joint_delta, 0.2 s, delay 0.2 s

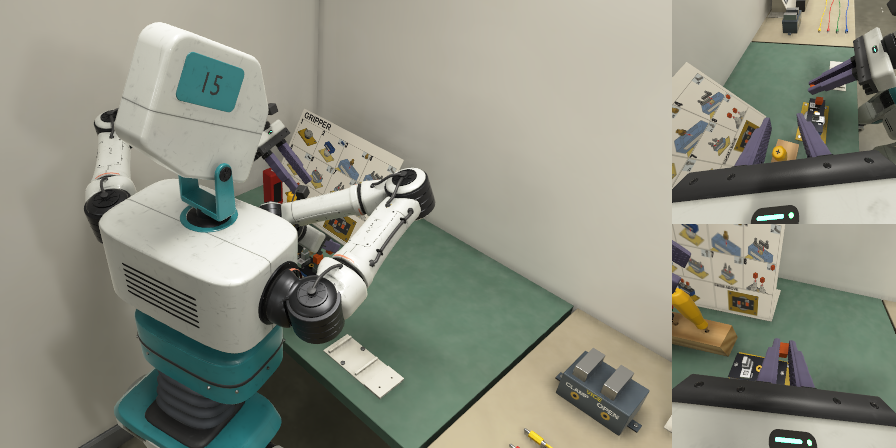R joints 106 8 -107 126 -123 100 130, 438 -44 165, 73 -16 -67, -21 -98 1, 16. L joints 99 49 -91 89 -51 65 -51, 522 102 250, 6 -70 -71, -100 -8 0, 48. Torso joints 402. Base. Camera -569 -616 1068, 71 39 -59, 51 -86 4

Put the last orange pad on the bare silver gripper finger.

R517377499390557487527484 L498500499500499498499500 T502 B500500500
